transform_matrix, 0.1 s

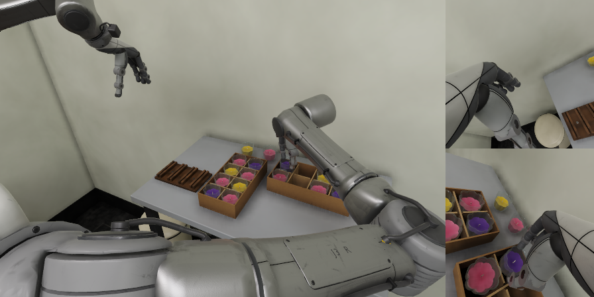R 721 -309 867, 0 0 -100, 88 47 0, 30, tips 13 17 134, 16 78 136, 7 48 70, -11 46 62. L 631 133 1114, 0 0 -100, -100 0 0, 104, tips 9 10 133, 25 -112 135, 6 -113 135, -11 -113 131. Base. Camera 13 -375 1339, 80 31 -52, 33 -94 -6
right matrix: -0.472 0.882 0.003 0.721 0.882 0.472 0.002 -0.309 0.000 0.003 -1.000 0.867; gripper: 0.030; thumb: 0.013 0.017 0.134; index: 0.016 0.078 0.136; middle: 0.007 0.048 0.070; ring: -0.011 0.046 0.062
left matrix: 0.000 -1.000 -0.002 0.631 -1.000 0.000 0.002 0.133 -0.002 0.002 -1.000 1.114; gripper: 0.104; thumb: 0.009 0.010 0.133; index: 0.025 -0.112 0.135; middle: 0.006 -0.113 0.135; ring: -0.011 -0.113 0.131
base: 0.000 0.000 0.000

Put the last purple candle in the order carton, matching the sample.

right matrix: -0.472 0.882 0.003 0.721 0.882 0.472 0.000 -0.309 -0.001 0.003 -1.000 0.867; gripper: 0.015; thumb: 0.012 0.021 0.133; index: 0.017 0.074 0.135; ring: -0.011 0.045 0.062
left matrix: -0.001 -1.000 -0.001 0.631 -1.000 0.001 0.001 0.133 -0.001 0.001 -1.000 1.114
